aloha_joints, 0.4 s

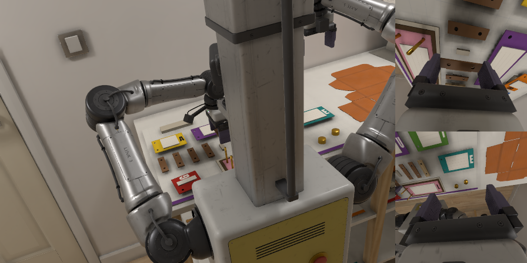R joints 164 49 -133 89 -48 111 -150, 402 -372 273, 0 0 -100, 0 -100 0, 94. L joints 129 13 -104 104 126 -79 -7, 400 -27 73, 0 0 -100, 100 0 0, 80. Torso joints 87. Base. Camera -511 232 684, 83 -17 -53, -30 -94 -16
[2.249, 0.228, -1.814, 1.820, 2.207, -1.371, -0.131, 0.85, 2.861, 0.854, -2.320, 1.558, -0.838, 1.929, -2.615, 1.00, 0.087, 0.000, 0.000, 0.000]

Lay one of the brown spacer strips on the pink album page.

[2.353, 0.277, -1.746, 2.002, 2.295, -1.347, -0.002, 0.74, 2.861, 0.854, -2.320, 1.558, -0.838, 1.928, -2.615, 1.00, 0.087, 0.000, 0.000, 0.000]
